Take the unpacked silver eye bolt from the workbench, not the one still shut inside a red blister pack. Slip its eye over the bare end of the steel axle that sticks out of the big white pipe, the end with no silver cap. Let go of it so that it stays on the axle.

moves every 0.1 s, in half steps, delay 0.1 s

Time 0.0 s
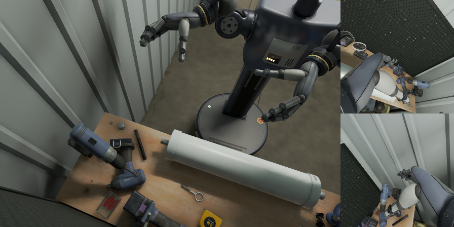C563 R497620360459544420409483538096t515488623i521606624m504606625r487607622l472604602e508599461 L560619323405530500495485599096t515512623i521394624m504394625r487393622l472396602e666633309

hold
Rm500498500
Ri498500500m500481499r500489501l500498501
Ri496500500m500456485r500458494l502476507
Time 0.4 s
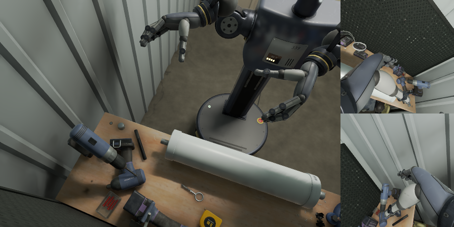C563 R497620360459544420409483538096t515488623i521606624m504600625r487604622l472604603e508599461 L560619323405530500495485599096t515512623i521394624m504394625r487393622l472396602e666633309

Ri495500500m502446462r502437467l506446496
Rm502460457r503451448l507440468
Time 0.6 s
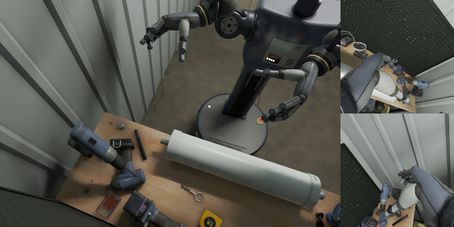C563 R497620360459544420409483538085t515488623i518605624m504571617r487575620l473588608e508599461 L560619323405530500495485599096t515512623i521394624m504394625r487393622l472396602e666633309

Ri498500500m502484470l505463455
Rl501490466
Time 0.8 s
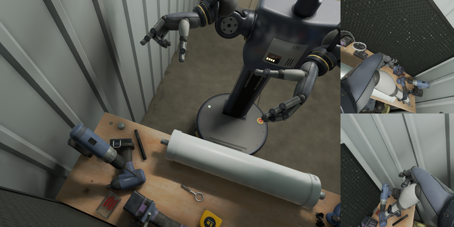C563 R497620360459544420409483538072t515488623i516604624m506545585r490540580l478541585e508599461 L560619323405530500495485599096t515512623i521394624m504394625r487393622l472396602e666633309

Rm500499494l500500486
Rt500501500i500499500m500500496r500500495l500501494
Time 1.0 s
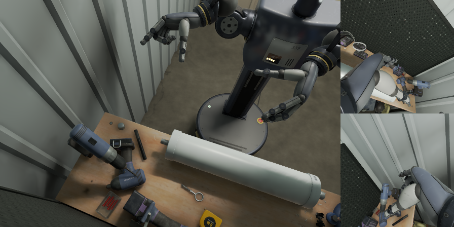C563 R497620360459544420409483538072t515488623i515605624m506544578r490540571l479538564e508599461 L560619323405530500495485599096t515512623i521394624m504394625r487393622l472396602e666633309

R494504499500498498500t500509501i500491501m500500497
R483510495501492496500t500514501i500488501
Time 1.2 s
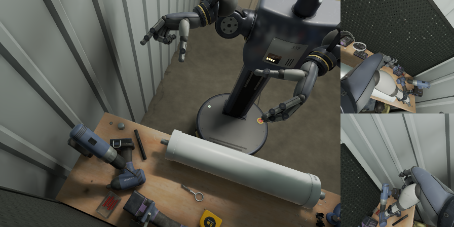C563 R497620360459544420409483538070t515489623i515604624m506544575r490540568l479539561e508599461 L560619323405530500495485599096t515512623i521394624m504394625r487393622l472396602e666633309

R465520490499486494500t500514499i500485495
R448532483500480490500t500512493i500486489
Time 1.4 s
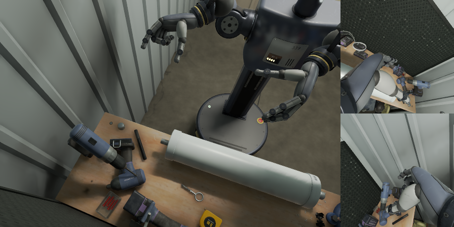C563 R495622359463545419407485534055t515499624i515594625m506544575r490540566l479539560e506602462 L560619323405530500495485599096t515512623i521394624m504394625r487393622l472396602e666633309

R439542476502472486500t500513485i500487483
R441550466504468487500t501510485i501489488e460598520
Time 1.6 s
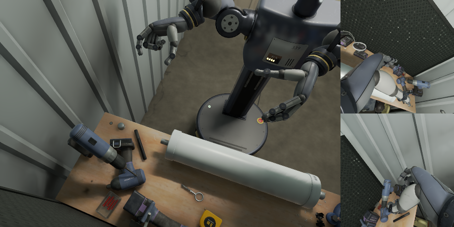C563 R487627356476547415403491522037t515510617i516581613m506544575r490540566l479539560e496618465 L560619323405530500495485599096t515512623i521394624m504394625r487393622l472396602e666633309

R448554457506468489500t501511489i501490494e480562511
R458556450508468491500t501511495i501490499
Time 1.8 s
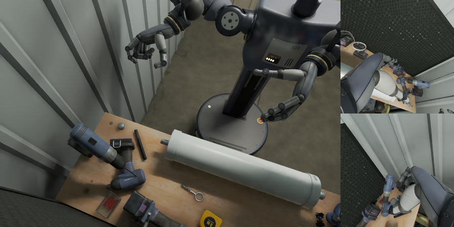C563 R481634351489550414401495510028t516516608i516574608m506544575r490540566l479539560e494626467 L560619324405530500495485599096t515512623i521394624m504394625r487393622l472396602e666633309

R471558440511468494500t501510498i501495500
R481560432515468496500t500502500i500496500
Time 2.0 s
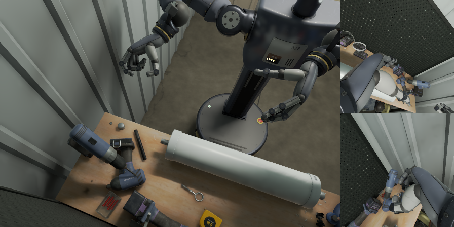C563 R479638347498553415400497500019t517522606i517569608m506544575r490540566l479539560e493628466 L560619323405530500495485599096t515512623i521394624m504394625r487393622l472396602e666633309

R493558430514470498500t500499500i500498500
R505548434514476500500t500499500
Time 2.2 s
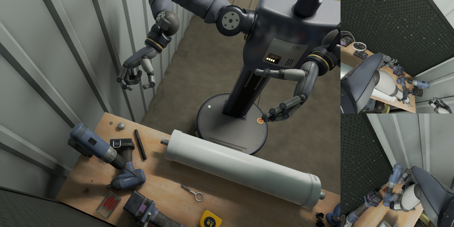C563 R478647337512558420401499485017t517523606i517568608m506544574r490540566l479539560e487634458 L560619323405530500495485599096t515512623i521394624m504394625r487393622l472396602e666633309

R512542441514480502500t500503500
R520542440513482504500t500501499i500497499e461646394
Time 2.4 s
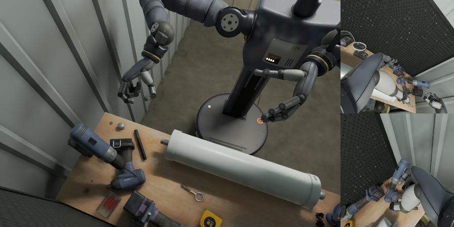C563 R480652331518563424403499476016t517524606i517567608m506544574r490540566l479539560e481646449 L560619323405530500495485599096t515512623i521394624m504394625r487393622l472396602e666633309

R529542436513482506500t500501500i500499500
R538540427515482509500t500502499i500498499m500500499
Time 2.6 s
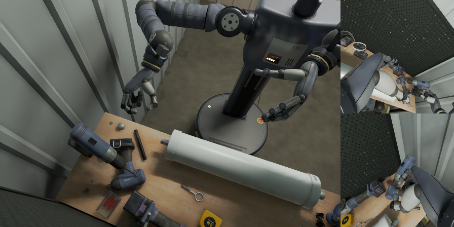C563 R483657324521567429405498470015t517525606i517566607m506544574r490540566l479539560e479662436 L560619324405530500495485599096t515512623i521394624m504394625r487393622l472396602e666633309

R545544422516482511500t501502500i500501500m501500500
R552542419518480511500m500500501
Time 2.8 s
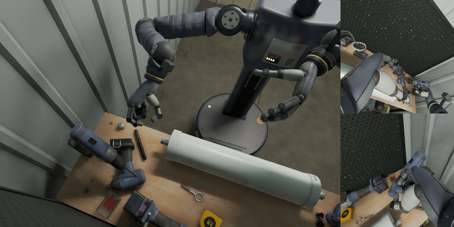C563 R488662316523572435407497463013t517527606i517566607m506544574r490540566l479539560e480670423 L560619323405530500495485599096t515512623i521394624m504394625r487393622l472396602e666633309

R552544419518480511500t500500501m500500501
R552546419518480511500
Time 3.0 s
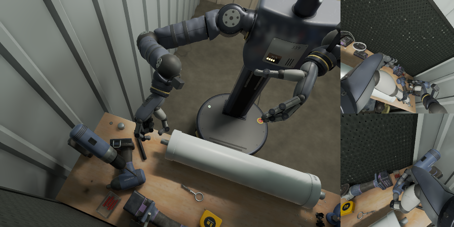C563 R494667307525578443411496455013t518527606i517567607m506544575r490540566l479539560e482673411 L560619323405530500495485599096t515512623i521394624m504394625r487393622l472396602e666633309

R550548419518480511500
R550548421516480511500
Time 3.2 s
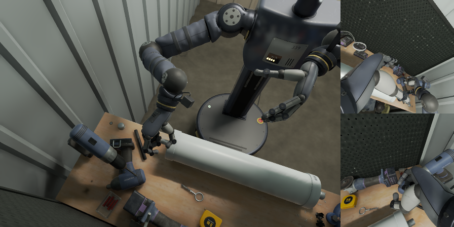C563 R498671300526582449414496450013t517527607i517567607m506544575r490540566l479539560e483675406 L560619323405530500495485599096t515512623i521394624m504394625r487393622l472396602e666633309

R551554425517480509500
R552562434517480509500
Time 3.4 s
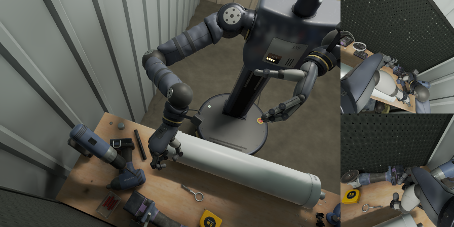C563 R505679290526587459419496441013t517527607i517567607m506544575r490540566l479539560e489677392 L560619323405530500495485599096t515512623i521394624m504394625r487393622l472396602e666633309

R550570443515480507500
R550580456513482504500
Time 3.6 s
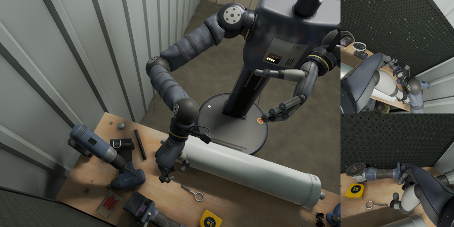C563 R510685285526590465423497436013t517527607i517567607m506544575r490540566l479539560e491677389 L560619323405530500495485599096t515512623i521394624m504394625r487393622l472396602e666633309

R546586467513484504500e529530470
R542588479512484502500e528534480
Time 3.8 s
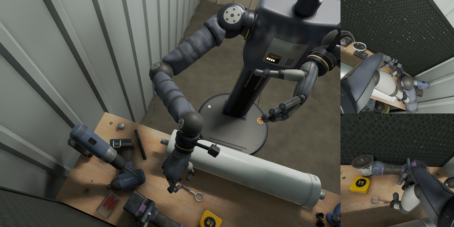C563 R516696280527592473429500430013t517527607i517567607m506544575r490540566l479539560e496681382 L560619323405530500495485599096t515512623i521394624m504394625r487393622l472396602e666633309

R538584488510486500500
R529570495506490499500
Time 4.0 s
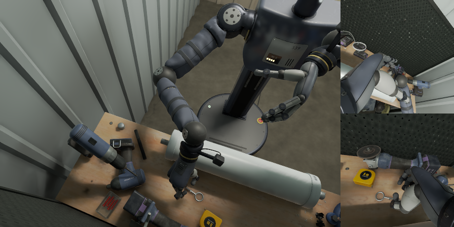C563 R520704279528593477432503427013t517527607i517567607m506544575r490540566l479539560e497683382 L560619323405530500495485599096t515512623i521394624m504394625r487393622l472396602e666633309

R521550497504494501500
R512528500502496500500
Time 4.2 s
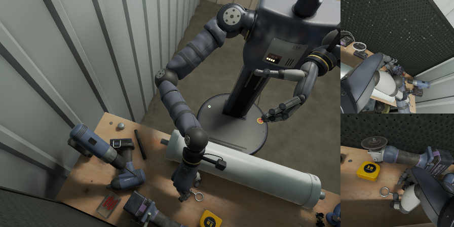C563 R523712279529594481435505424013t517527607i517567607m506544575r490540566l479539560e500686381 L560619323405530500495485599096t515512623i521394624m504394625r487393622l472396602e666633309

R506512501
hold
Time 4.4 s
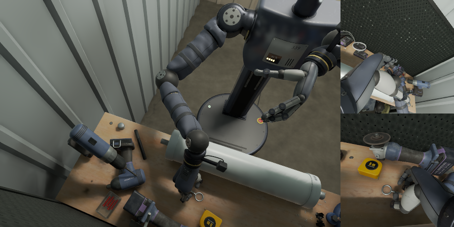C563 R524714279529594482436505424013t517527607i517567607m506544575r490540566l479539560e500687381 L560619323405530500495485599096t515512623i521394624m504394625r487393622l472396602e666633309

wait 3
R500500498500498500500
R501504496500494500500
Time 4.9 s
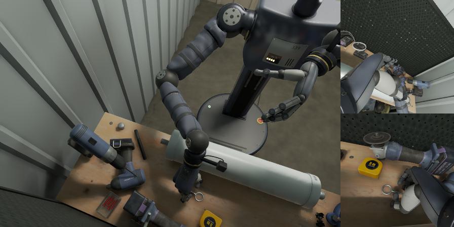C563 R524714279529594482436505423013t517527607i517567607m506544575r490540566l479539560e500687381 L560619323405530500495485599096t515512623i521394624m504394625r487393622l472396602e666633309

R503506494500492500500
R503508496500492502500
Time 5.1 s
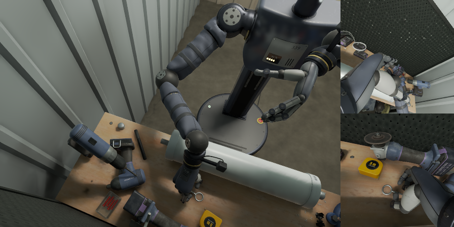C563 R524714278530594482437505422013t517527607i517567607m506544575r490540566l479539560e500687381 L560619323405530500495485599096t515512623i521394624m504394625r487393622l472396602e666633309

R503508496498494502500
R503510496498496500500
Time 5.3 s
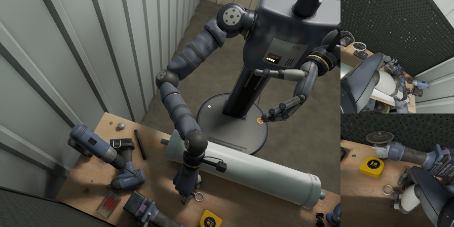C563 R524715278530594483440505420013t517527607i517567607m506544575r490540566l479539560e500687381 L560619323405530500495485599096t515512623i521394624m504394625r487393622l472396602e666633309

R500510498500496500500
R500510500
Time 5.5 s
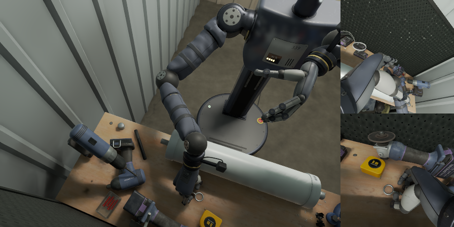C563 R525716277530594483441504419013t517527607i517567607m506544575r490540566l479539560e500687381 L560619323405530500495485599096t515512623i521394624m504394625r487393622l472396602e666633309

R500510500
R500510500
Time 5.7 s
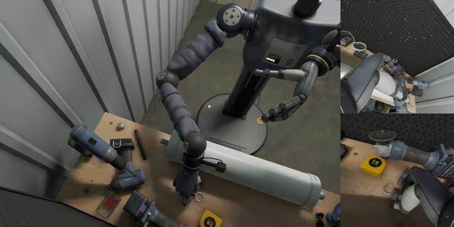C563 R525717277530594483442504419013t517527607i517567607m506544575r490540566l479539560e500688381 L560619323405530500495485599096t515512623i521394624m504394625r487393622l472396602e666633309

R500510500
R500512500
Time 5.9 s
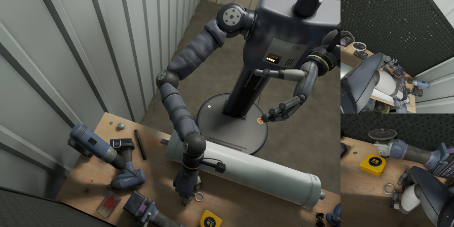C563 R525718277530594483442504419013t517527607i517567607m506544575r490540566l479539560e500688382 L560619323405530500495485599096t515512623i521394624m504394625r487393622l472396602e666633309

R502512500
R502510500
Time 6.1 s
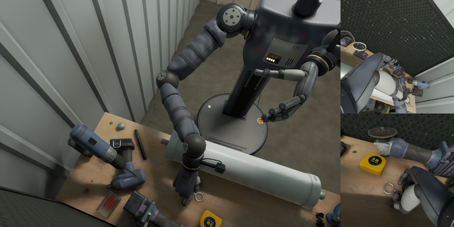C563 R524719277530594483442504419013t517527607i517567607m506544575r490540566l479539560e500689382 L560619323405530500495485599096t515512623i521394624m504394625r487393622l472396602e666633309

R500510500
R500510500
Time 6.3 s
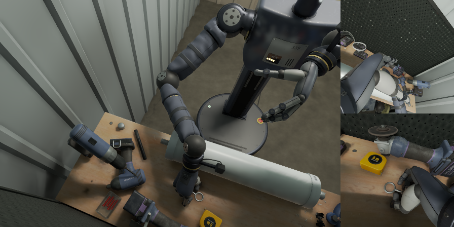C563 R525721277530594483442504419013t517527607i517567607m506544575r490540566l479539560e501689382 L560619323405530500495485599096t515512623i521394624m504394625r487393622l472396602e666633309

R500510500
R500514502
